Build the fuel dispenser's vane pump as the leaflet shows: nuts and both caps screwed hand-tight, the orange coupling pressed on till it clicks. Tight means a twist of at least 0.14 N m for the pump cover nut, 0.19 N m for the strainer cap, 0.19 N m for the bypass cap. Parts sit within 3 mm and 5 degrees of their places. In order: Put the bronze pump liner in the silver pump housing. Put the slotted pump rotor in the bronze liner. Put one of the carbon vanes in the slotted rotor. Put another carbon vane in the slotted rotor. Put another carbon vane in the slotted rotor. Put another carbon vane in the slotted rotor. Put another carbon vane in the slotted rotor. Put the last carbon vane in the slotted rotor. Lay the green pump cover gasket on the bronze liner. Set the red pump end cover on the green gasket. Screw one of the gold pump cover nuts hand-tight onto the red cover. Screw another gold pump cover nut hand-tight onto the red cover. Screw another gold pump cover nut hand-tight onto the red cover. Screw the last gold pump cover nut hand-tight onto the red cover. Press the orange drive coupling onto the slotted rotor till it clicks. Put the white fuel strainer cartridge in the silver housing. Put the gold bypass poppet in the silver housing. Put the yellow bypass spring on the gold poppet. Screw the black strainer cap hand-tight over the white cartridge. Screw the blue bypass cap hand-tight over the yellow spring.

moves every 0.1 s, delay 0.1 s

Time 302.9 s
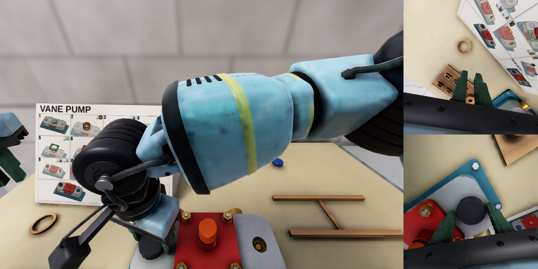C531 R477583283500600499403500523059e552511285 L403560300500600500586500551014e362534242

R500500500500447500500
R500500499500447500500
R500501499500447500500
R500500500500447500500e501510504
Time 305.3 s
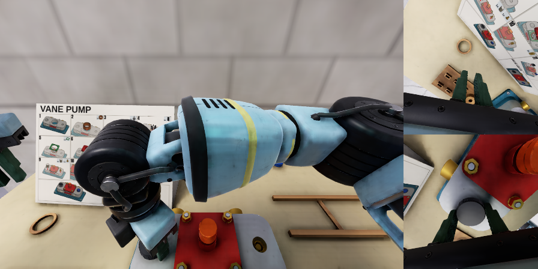C531 R477583283500600500571500429051e554529291 L403560300500600500586500551014e362534242

R500500500500549500500
R500500500500549500500
R500500500500549500500
R501500500500549500500e499488496
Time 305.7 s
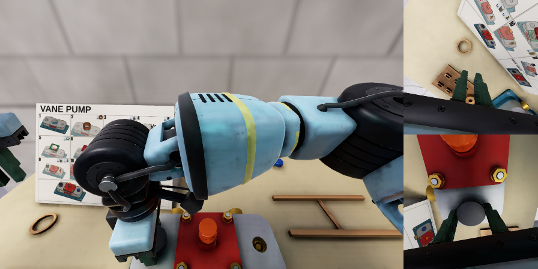C531 R477583283500600499504499400051e554524290 L403560300500600500586500551014e362534242

R501500501500549500500
R501500501500549500500
R501500501501548500500e499485494
R501500501501548500500
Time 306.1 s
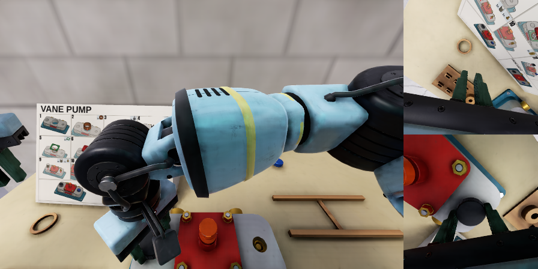C531 R477583283500600499435499424051e553520289 L403560300500600500586500551014e362534242

R501500501501549500500
R501500501501549500500
R501499502501549500500
R501499502501549500500e498483491
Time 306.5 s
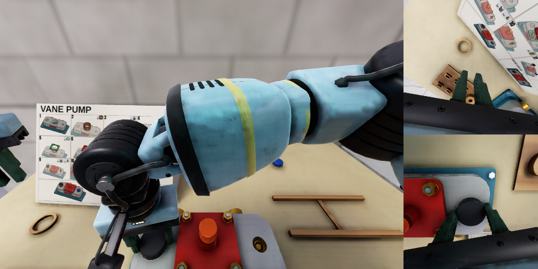C531 R477583283500600499401500487051e552514286 L403560300500600500586500551014e362534242

R502499502501549500500e498487493
R502499502501550500500e500495497
R502499502501539500500
R502499501501521499500
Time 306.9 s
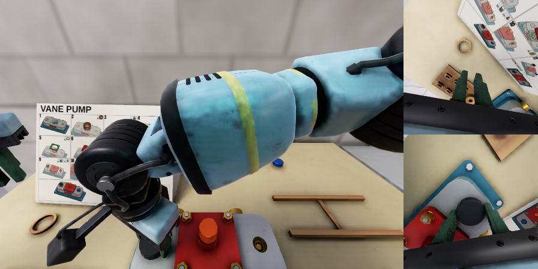C531 R477583283499600499416500554052e552509284 L403560300500600500586500551014e362533242

hold
R501499500500505500500
hold
hold
R501499500500504500510
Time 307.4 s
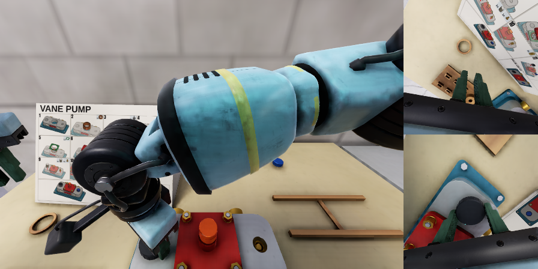C531 R477583283500600500421500561051e552508283 L403560300500600500586500551014e362533242

R501499500500504500508
R500500500
hold
hold
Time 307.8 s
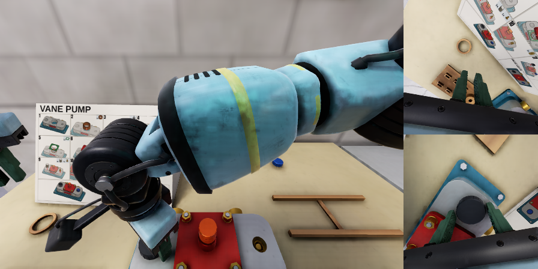C531 R477583283500600500422500563059e552508283 L403560300500600500586500551014e362533242

hold
R500490500
R502481502500498500500e506500501
R510479513500489500500e515505505
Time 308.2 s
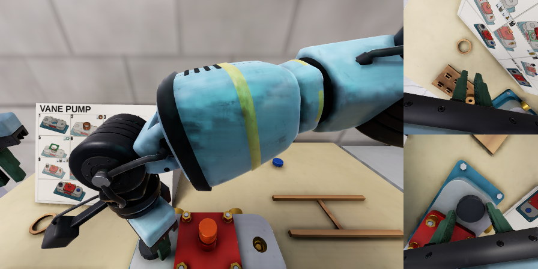C531 R477580283500600500422500563059e552507282 L403560300500600500586500551014e362533242

R520483526499480500500
R528489534500474499500
R533495537500472499500
R535498539500471499500
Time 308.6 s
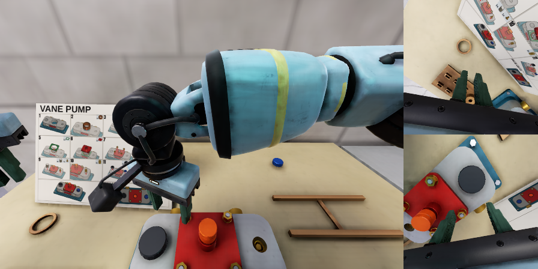C531 R487574295500600500407500536059e561510285 L403560300500600500586500551014e362533242

R536501539500471499500
R537502537500471499500
R537503535500471500500
R537503534500471500500
